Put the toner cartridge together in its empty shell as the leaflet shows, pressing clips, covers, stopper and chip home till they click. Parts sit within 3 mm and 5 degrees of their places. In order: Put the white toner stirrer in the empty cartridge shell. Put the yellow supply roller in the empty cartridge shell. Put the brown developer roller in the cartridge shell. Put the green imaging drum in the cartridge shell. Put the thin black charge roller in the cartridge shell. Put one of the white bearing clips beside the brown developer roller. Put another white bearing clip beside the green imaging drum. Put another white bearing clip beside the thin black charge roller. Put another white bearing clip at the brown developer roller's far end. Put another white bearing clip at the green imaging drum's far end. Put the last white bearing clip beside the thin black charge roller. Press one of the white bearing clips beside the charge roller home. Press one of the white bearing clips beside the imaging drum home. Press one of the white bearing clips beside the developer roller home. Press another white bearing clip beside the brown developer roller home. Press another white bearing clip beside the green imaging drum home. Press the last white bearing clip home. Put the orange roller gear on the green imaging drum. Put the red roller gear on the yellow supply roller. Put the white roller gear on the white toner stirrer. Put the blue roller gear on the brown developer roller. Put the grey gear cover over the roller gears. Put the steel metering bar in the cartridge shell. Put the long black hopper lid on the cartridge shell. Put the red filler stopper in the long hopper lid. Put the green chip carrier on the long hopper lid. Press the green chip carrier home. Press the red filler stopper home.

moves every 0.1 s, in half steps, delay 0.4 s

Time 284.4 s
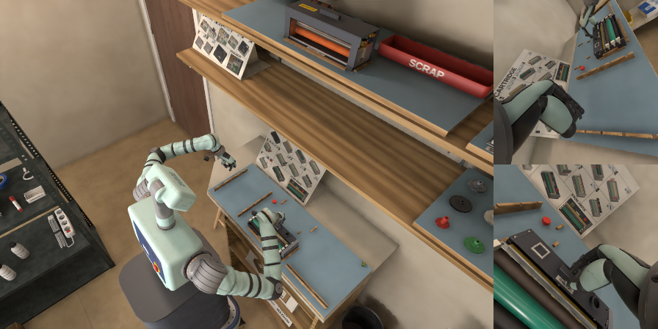C548 R530840450499600501575500566007t513529604i517548605m503548605e517822364 L470820524500600500404500528000t518463568i514460605m505464563e377791523

hold
hold
hold
R500496497
hold
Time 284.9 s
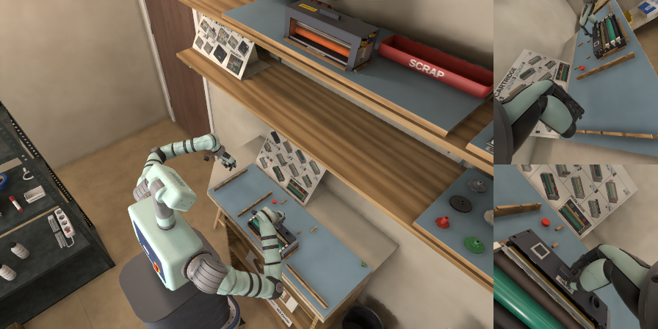C548 R529838450499600501575500566007t512529604i517548605m503548605e517821364 L470820524500600500404500528000t518463568i514460605m505464563e377791523

hold
R503498500501502498500
R506502499503504497500
R501504498
R500504497
R497502495
R495500493
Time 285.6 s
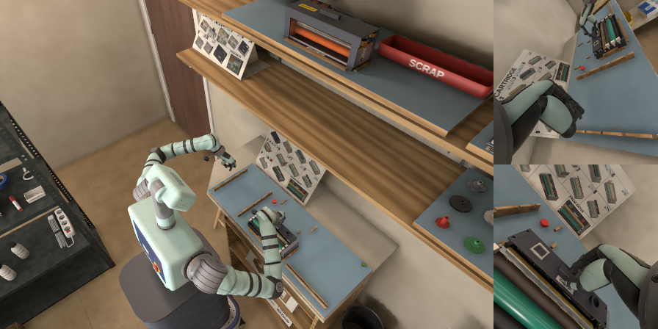C548 R530838450500600502576499565007t512529604i517548605m503548605e517821364 L470820524500600500404500528000t518463568i514460605m505464563e377791523

R495500496
hold
R498502499
R500502500
R501500498
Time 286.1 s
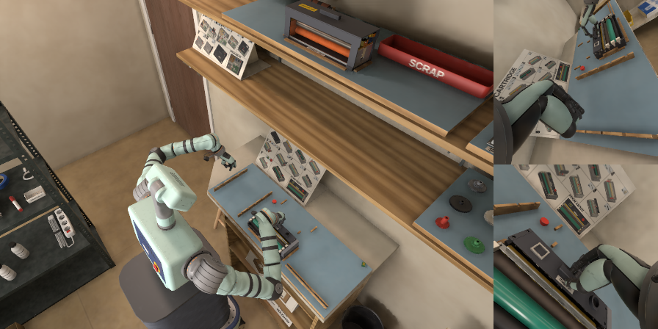C548 R530839450500600502576498565007t512529604i517548605m503548605e517822364 L470820524500600500404500528000t518463568i514460605m505464563e377791523

hold
hold
hold
hold
R498494499
